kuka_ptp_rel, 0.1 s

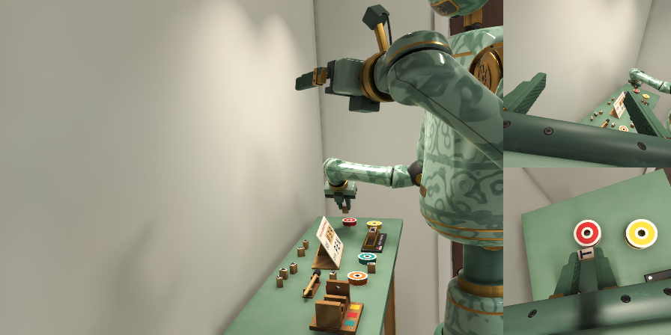R joints 4 15 15 93 19 -121 129, 319 -525 95, -15 -57 -81, -96 28 -2, 21. L joints -2 55 42 112 -74 89 -82, 362 365 549, 48 -88 -7, -87 -45 -20, 110. Torso joints 485. Base. Camera 385 1116 553, 17 -97 -17, -98 -15 -9

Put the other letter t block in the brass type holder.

R: PTP_REL {A1 -2.28, A2 -2.52, A3 -0.98, A4 3.77, A5 -0.94, A6 -1.68, A7 1.43}
R: GRIP(0.0)
